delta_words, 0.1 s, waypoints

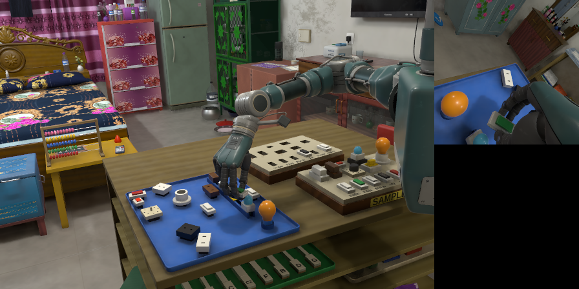R 25 444 915, 0 100 1, -59 0 -81, 19, tips 16 29 124, 24 63 125, 6 63 125, -9 40 60, -21 40 55. Base. Camera 528, -2 33 94, 100 6 0

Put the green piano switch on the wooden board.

R right 38 up 22 away 68 cw 2 close 14t501516495i499491497m500491497r499500497l500500498 B500500500
